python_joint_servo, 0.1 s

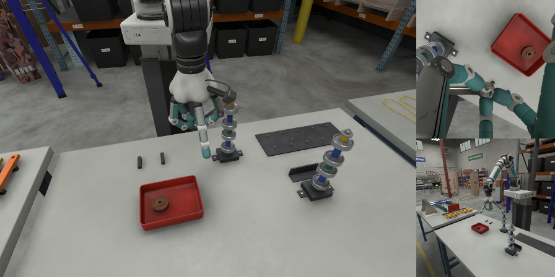R joints -22 35 99 2 46 112, 577 213 238, 0 2 -100, -2 -100 -2, 15, tips 0 -16 132, 110 -36 132, 10 13 132, -8 12 132, -110 -36 132. Torso joints 767. Base. Camera 999 274 575, -74 -6 -67, -7 100 -1
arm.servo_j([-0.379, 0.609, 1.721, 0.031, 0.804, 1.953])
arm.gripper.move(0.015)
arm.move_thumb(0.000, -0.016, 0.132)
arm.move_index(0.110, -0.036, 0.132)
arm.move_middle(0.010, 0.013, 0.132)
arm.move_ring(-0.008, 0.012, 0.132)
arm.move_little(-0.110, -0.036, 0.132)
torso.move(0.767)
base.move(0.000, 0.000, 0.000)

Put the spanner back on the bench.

arm.servo_j([-0.376, 0.605, 1.732, 0.032, 0.807, 1.967])
arm.gripper.move(0.000)
arm.move_thumb(0.000, 0.001, 0.118)
arm.move_index(0.112, -0.036, 0.130)
arm.move_middle(-0.001, -0.002, 0.119)
arm.move_ring(0.001, -0.002, 0.119)
